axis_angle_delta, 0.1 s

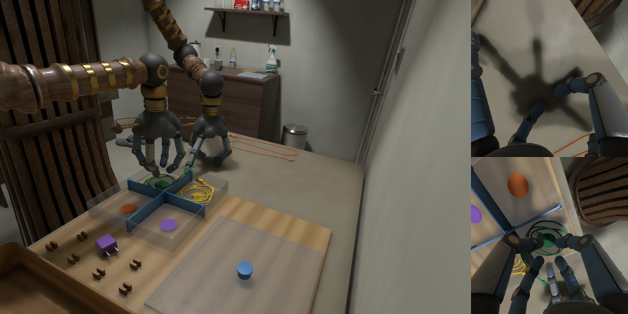R 447 -32 73, 1 0 -100, -36 93 0, 39, tips 0 -29 179, 29 0 179, 0 29 179, -29 0 179. L 482 200 9, 0 0 -100, -100 -1 0, 33, tips 0 27 162, 146 0 157, 0 -26 163, -146 0 157. Base. Camera 950 -591 483, -37 81 -45, 89 44 7

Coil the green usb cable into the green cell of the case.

right position: 0.1 -0.1 -0.2; rotation: 0.02 0.01 1.00 26.5; gripper: 3.9; thumb: 0.0 0.0 0.0; index: 0.0 0.0 0.0; middle: 0.0 0.0 0.0; ring: 0.0 0.0 0.0
left position: 0.0 0.0 0.0; gripper: 3.3; thumb: 0.0 -0.1 0.0; index: 0.0 0.0 0.0; middle: 0.0 0.0 0.0; ring: 0.1 0.0 0.1
base: 0.0 0.0 0.0
